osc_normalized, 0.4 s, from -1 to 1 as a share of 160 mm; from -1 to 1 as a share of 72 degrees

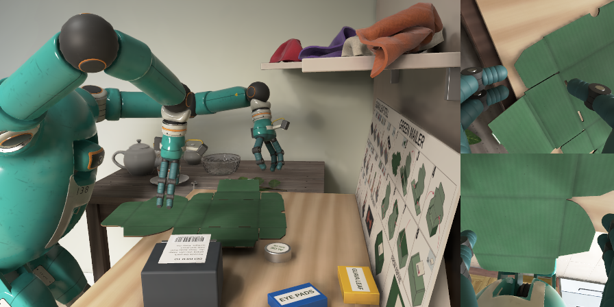R 394 -101 897, -14 9 -99, -1 -100 -9, 126, tips 0 -75 145, 12 74 146, -12 74 146. L 653 108 893, 12 -36 -92, -52 -81 25, 59, tips 0 39 137, 12 -37 138, -12 -37 138. Base. Camera 595 -1070 1192, -5 98 -21, 100 4 -4

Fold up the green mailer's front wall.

[-0.470, 0.366, -0.065, -0.028, 0.129, 0.012, -1.00, 0.000, 0.000, 0.000, 0.000, 0.000, 0.000, 0.000, 0.000, 0.000, 0.151, -0.273, -0.070, -0.041, -0.024, -0.193, 0.06, 0.000, 0.000, 0.000, 0.000, 0.000, 0.000, 0.000, 0.000, 0.000, 0.000, 0.000, 0.000]
